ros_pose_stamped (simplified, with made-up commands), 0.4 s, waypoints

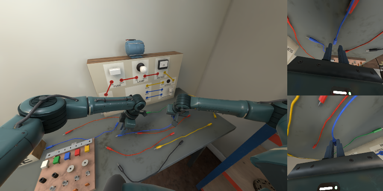R 482 -311 63, 42 -18 -89, 42 91 1, 10. L 460 15 50, 1 45 -89, -100 2 0, 20. Base. Head -14 35. Camera 115 -21 518, 79 -20 -57, -24 -97 0
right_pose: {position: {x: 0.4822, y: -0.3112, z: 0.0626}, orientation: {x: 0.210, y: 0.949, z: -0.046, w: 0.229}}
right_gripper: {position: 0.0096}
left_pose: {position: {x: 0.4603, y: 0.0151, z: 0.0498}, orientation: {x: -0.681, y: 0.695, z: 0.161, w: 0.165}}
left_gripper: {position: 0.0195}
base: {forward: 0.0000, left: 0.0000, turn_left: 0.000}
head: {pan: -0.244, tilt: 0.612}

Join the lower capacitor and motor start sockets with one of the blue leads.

right_pose: {position: {x: 0.4823, y: -0.3112, z: 0.0628}, orientation: {x: 0.210, y: 0.949, z: -0.046, w: 0.229}}
right_gripper: {position: 0.0000}
left_pose: {position: {x: 0.4633, y: 0.0261, z: 0.0191}, orientation: {x: -0.678, y: 0.697, z: 0.160, w: 0.166}}
base: {forward: -0.0001, left: 0.0000, turn_left: 0.000}
head: {pan: -0.246, tilt: 0.611}
